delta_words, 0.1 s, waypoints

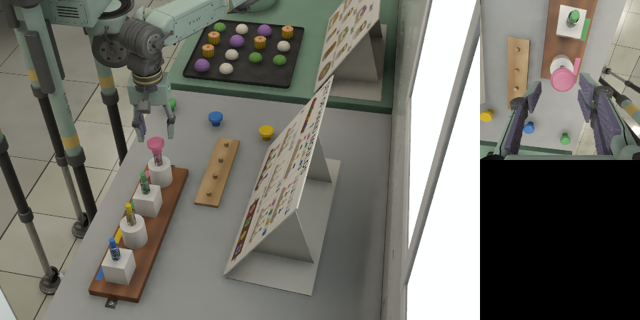R -215 902 1046, 0 100 0, -100 0 4, 54. Base. Camera 1081, -2 69 72, 100 2 0

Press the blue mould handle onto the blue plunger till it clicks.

R right 64 up 6 away 56 tipaway 0 B500500500
